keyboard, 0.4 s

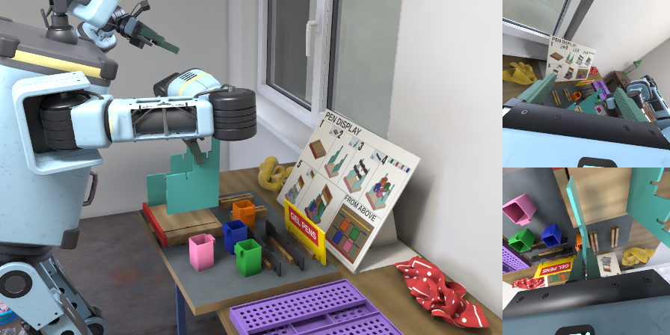R -137 549 1405, 28 94 19, -42 -6 90, 5. L -246 299 1695, 87 31 -37, -23 -40 -89, 110. Base. Camera 804, 0 38 93, 100 -1 0

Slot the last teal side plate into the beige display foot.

R> a10 f28 s8 k2 e1 l2 x5
